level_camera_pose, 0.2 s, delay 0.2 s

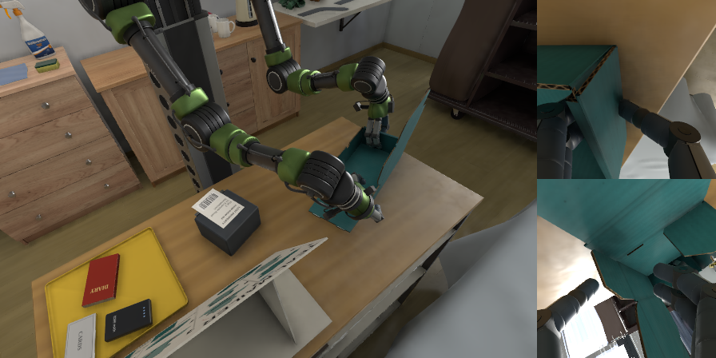R 209 556 456, 47 64 61, -49 -39 78, 56, tips 0 -37 145, 12 36 147, -12 36 147. L 315 590 708, 9 95 -30, 71 15 69, 2, tips 0 -1 139, 12 -22 145, -12 -19 146. Base. Camera 1430, -6 72 69, 100 8 0
R552639364547564561451461578056t500500500i500500500m500500500 L579648427509595470571515569002t500500500i500500500m500500500 B500500500

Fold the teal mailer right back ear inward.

R547637380550561561477442578056 L579650427509595471571514569000t500482488i500524491m500523490
